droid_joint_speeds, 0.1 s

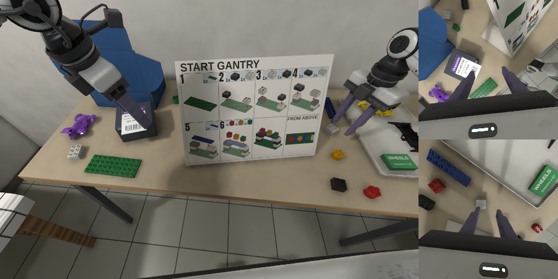R joints 56 57 -42 71 67 -103 81, 500 -488 860, -2 1 -100, -97 -24 2, 48. L joints 120 41 -116 104 -72 66 9, 495 148 977, 18 -19 -97, -74 -68 0, 80. Torso joints 329. Base. Head -6 52. Camera 146 -8 1292, 62 -6 -78, -10 -100 0

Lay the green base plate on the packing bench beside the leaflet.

[0.15, -0.22, -0.06, -0.38, -0.15, 0.06, -0.16, 0.63, -0.18, 0.20, -0.01, 0.22, -0.06, -0.02, -0.62, 0.38, -0.001, 0.000, 0.000, 0.00, 0.00, 0.00]
